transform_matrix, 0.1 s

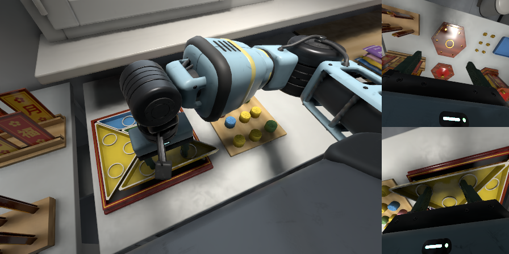R 397 -48 76, 0 -1 -100, -1 100 -1, 71. L 405 561 308, 0 0 -100, 0 100 0, 110. Base. Head -23 55. Camera 212 -28 456, 53 -22 -82, -39 -92 0
right matrix: -1.000 -0.012 -0.003 0.397 -0.012 1.000 -0.013 -0.048 0.003 -0.013 -1.000 0.076; gripper: 0.071
left matrix: -1.000 0.000 0.000 0.405 0.000 1.000 0.001 0.561 0.000 0.001 -1.000 0.308; gripper: 0.110
base: 0.000 0.000 0.000
head: -0.400 0.958

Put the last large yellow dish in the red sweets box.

right matrix: -1.000 -0.014 0.001 0.399 -0.014 1.000 -0.007 -0.015 -0.001 -0.007 -1.000 0.063; gripper: 0.064
left matrix: -1.000 0.000 0.000 0.405 0.000 1.000 0.000 0.561 0.000 0.000 -1.000 0.308
head: -0.399 0.958
